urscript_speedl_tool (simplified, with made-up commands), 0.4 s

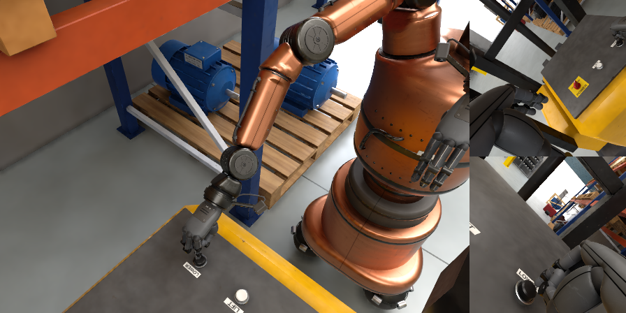R -70 711 360, -15 94 -32, -63 -34 -70, 0, tips 18 37 67, 14 41 105, 5 37 62, -8 34 55. L 320 420 378, 0 100 0, 65 0 76, 81, tips 13 10 103, 18 -89 104, 3 -89 105, -11 -90 102. Camera 1557, 1 74 67, 100 -1 0

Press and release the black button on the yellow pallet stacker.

right: speedl(in_tool([0.026, 0.026, -0.195, 0.00, 0.00, 0.00]), a=5)
right: rq_move(255)
right: set_thumb([0.000, 0.000, 0.000])
right: set_index([0.000, 0.000, 0.000])
right: set_middle([0.000, 0.000, 0.000])
right: set_ring([0.000, 0.000, 0.000])
left: speedl(in_tool([0.000, 0.000, 0.000, 0.00, 0.00, 0.00]), a=5)
left: rq_move(0)
left: set_thumb([0.000, 0.000, 0.000])
left: set_index([0.000, 0.000, 0.000])
left: set_middle([0.000, 0.000, 0.000])
left: set_ring([0.000, 0.000, 0.000])
